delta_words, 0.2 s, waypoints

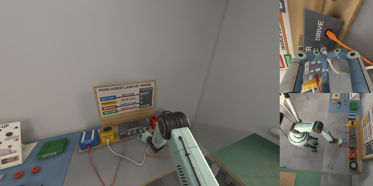R 13 688 657, -41 40 82, -10 87 -48, 7, tips 0 -8 129, 12 4 133, -12 4 133. Base. Head -19 23. Camera 739, 0 39 92, 100 0 0

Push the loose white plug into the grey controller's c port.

R up 1 tipaway 1 cw 1 close 7t500503499i487495491m513495491 B500500500 E500499
